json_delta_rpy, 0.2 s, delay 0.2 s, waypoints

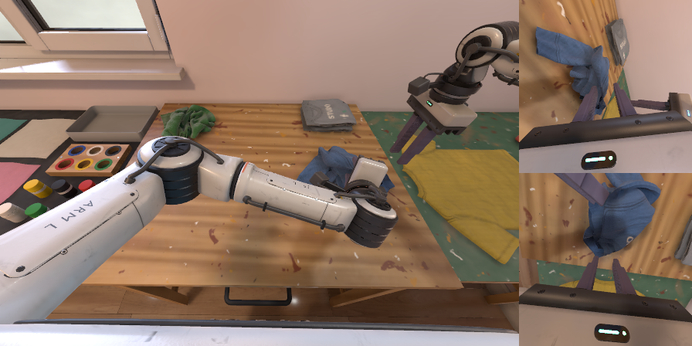R 521 -381 938, 0 0 -100, 100 1 0, 34. L 480 -249 920, 81 -35 -48, 43 -19 88, 39. Base. Camera 146 1 1305, 63 1 -77, 1 -100 0

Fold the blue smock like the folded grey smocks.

{"right": {"position": {"x": 0.0, "y": 0.0, "z": -0.1}, "rotation": {"roll": -0.2, "pitch": -0.2, "yaw": -0.6}}, "left": {"position": {"x": 1.6, "y": 1.3, "z": -4.1}, "rotation": {"roll": -0.5, "pitch": 0.0, "yaw": -1.2}}, "base": {"forward": 0.1, "left": -0.1, "turn_left": 0.0}}
